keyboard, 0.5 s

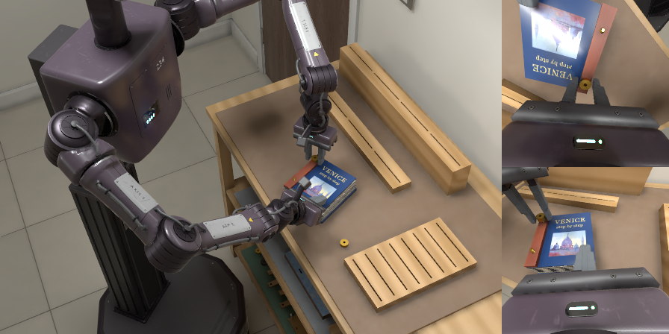R 102 1423 1146, 57 52 63, 74 0 -67, 0. L 94 1412 1292, 0 100 0, -85 0 53, 28. Base. Camera 1498, -4 74 67, 100 6 0

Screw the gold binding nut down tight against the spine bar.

L> w1 q60
